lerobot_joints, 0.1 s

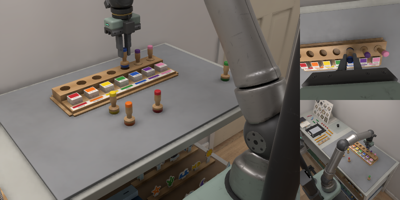R joints 3 28 2 82 -1 70 0, 603 -12 960, 0 0 -100, 0 -100 0, 17. Torso joints 401. Camera -229 556 1371, 67 -54 -51, -64 -77 -1
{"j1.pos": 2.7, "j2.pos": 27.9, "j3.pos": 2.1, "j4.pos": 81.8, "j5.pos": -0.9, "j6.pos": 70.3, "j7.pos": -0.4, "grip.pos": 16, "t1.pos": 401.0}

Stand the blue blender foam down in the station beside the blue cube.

{"j1.pos": 2.7, "j2.pos": 27.9, "j3.pos": 2.1, "j4.pos": 81.9, "j5.pos": -0.9, "j6.pos": 70.2, "j7.pos": -0.4, "grip.pos": 8, "t1.pos": 400.9}
